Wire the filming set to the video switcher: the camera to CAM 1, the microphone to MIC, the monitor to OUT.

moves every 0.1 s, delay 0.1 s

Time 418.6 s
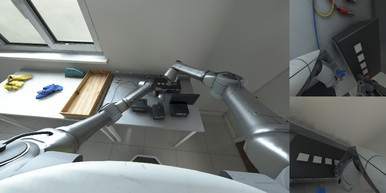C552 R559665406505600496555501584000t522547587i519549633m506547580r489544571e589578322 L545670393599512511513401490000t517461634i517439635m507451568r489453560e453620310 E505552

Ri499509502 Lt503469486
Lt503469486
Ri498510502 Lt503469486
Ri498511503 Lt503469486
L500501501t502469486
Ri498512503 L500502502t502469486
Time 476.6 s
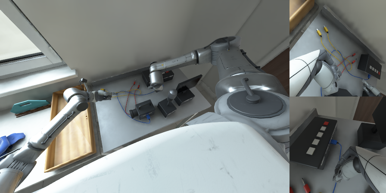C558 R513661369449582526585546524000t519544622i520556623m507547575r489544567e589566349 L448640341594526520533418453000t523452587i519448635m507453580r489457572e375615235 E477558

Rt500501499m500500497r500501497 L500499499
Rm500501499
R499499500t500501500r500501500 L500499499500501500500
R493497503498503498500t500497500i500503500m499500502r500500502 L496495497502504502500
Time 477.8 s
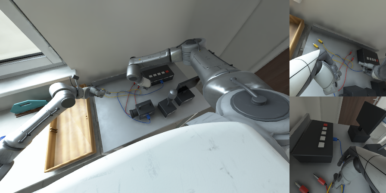C558 R495659373478593531597524495015t516529622i518572624m507548579r489543572e559571355 L440631336591541499529436429000t523452587i519448635m507453580r489457572e366603235 E477558

R482503499506507490500m500499501 L488484491509514508500
R487502498506506491500 L489483492509514508500
R488501498505505492500 L488483492509513508500
R490500498504504493500 L487484493509513508500
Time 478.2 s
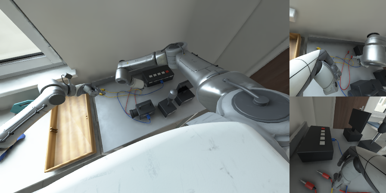C558 R488660374495592539598511486013t516530622i518572624m507547580r489543572e541575354 L434625332584553488520449417000t523452587i519448635m507453580r489457572e360595235 E477558

R492500497503503494500e473500495 L487485493509514508500
R493499497503503495500e475496496 L487484494510514508500
R494498497504503496500e477496496 L487484494510514508500
R495498497503502496500e481499495 L487485494510513509500
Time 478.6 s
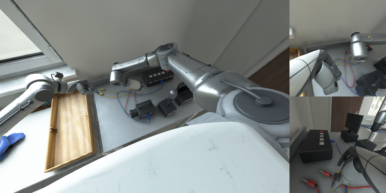C558 R485660373505590543598503482013t516530622i518572624m507547580r489543572e530575352 L428619329574564481509463408000t523452587i519448635m507453580r489457572e356587233 E477558

R496498498502501497500e483497496 L487485495510513509500
R498499498501501498500 L489486495509513509500
L489487494509513509500
L490487494510512509500
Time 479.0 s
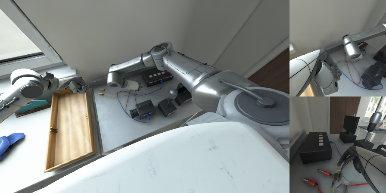C558 R483660373509589545598500480013t516530622i518572624m507547580r489543572e524574351 L422615328563574478497475403000t523452587i519448635m507453580r489457572e354580232 E477558

L491487493511512509500
L493487491510512509500
L493487490509511509500
L495489490509510508500
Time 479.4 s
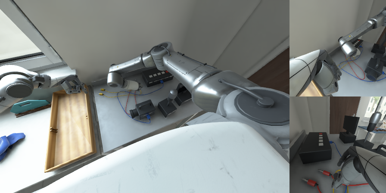C558 R483660372510589545598500480013t516530622i518572624m507547580r489543572e524574351 L417610324547586481480489403000t523452587i519448635m507453580r489457572e351575229 E477558

L497490490508509507500
L499491490507508506500
L499491490506507506500
L500493491505506505500
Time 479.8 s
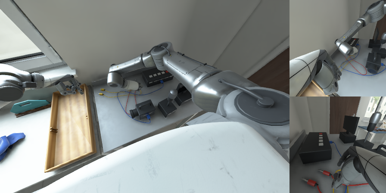C558 R483660372510589545598500480013t516530622i518572624m507547580r489543572e524574351 L415606321536592486469498405000t523452587i519448635m507453580r489457572e350571225 E477558

L500493492505505504500
L501494492504505504500
L501495493503504504500
L501496494503503503500
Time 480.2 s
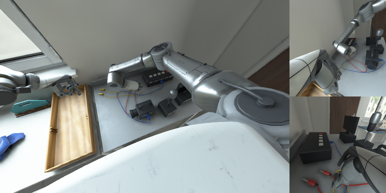C558 R483660373510589545598500480013t516530622i518572624m507547580r489543572e524574351 L414604318530595489463501407000t523452587i519448635m507453580r489457572e349568222 E477558

L501496494502503502500
L502497496501502501500
hold
hold
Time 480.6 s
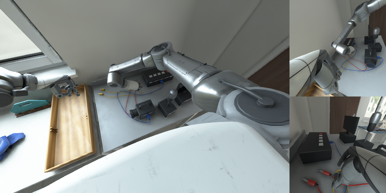C558 R483660373510589545598500480013t516530622i518572624m507547580r489543572e524574351 L414603316526596491459503409000t523452587i519448635m507453580r489457572e349566220 E477558

hold
hold
R504508509502499500500
R507517518504498500500
R508522519504498500500
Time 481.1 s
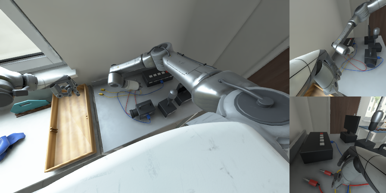C558 R484662375509588547598500481013t516530622i518572624m507547580r489543572e523575351 L414603316526596491459503409000t523452587i519448635m507453580r489457572e349567221 E477558

R506521514
R504518509501499500500
R503514505
R502511502
